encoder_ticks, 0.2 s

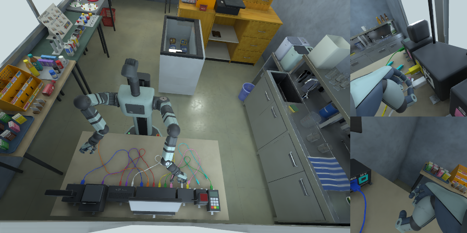R joints 140 13 24 127 64 5 98, 461 -307 134, 42 0 -91, 1 -100 0, 22, tips 13 15 91, 14 63 92, 5 37 63, -8 33 56. L joints 110 19 19 74 54 5 69, 609 417 37, 44 4 -90, 9 -100 0, 0, tips 13 -31 90, 16 -44 92, 5 -38 52, -9 -36 47. Torso joints 688. Base. Camera 864 216 1336, -55 8 -83, -3 99 12
3644,2197,2318,3497,2778,2105,3158,22,13,15,91,14,63,92,5,37,63,-8,33,56,3300,2269,2266,2888,2662,2101,2828,0,13,-31,90,16,-44,92,5,-38,52,-9,-36,47,688,0,0,2048

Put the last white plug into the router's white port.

3643,2197,2318,3495,2778,2105,3157,22,13,16,91,13,63,92,5,37,63,-8,33,56,3295,2264,2267,2872,2659,2094,2822,1,16,-43,83,19,-31,83,5,-38,52,-9,-36,47,688,0,0,2048
